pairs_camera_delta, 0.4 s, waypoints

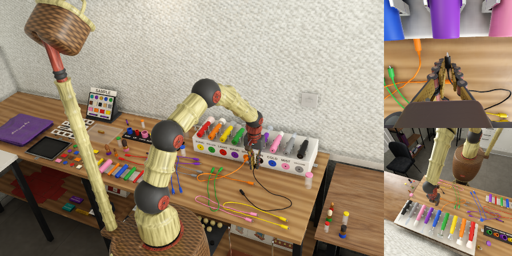R 314 184 1883, 11 82 57, 89 17 -42, 12. Base. Camera 1319, -11 -82 -57

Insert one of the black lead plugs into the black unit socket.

position x=+9 y=-2 z=+19 rotation rx=+0.6 ry=-0.1 rz=-0.3 grip=-12 | base forward=+0 left=+0 turn_left=+0.0
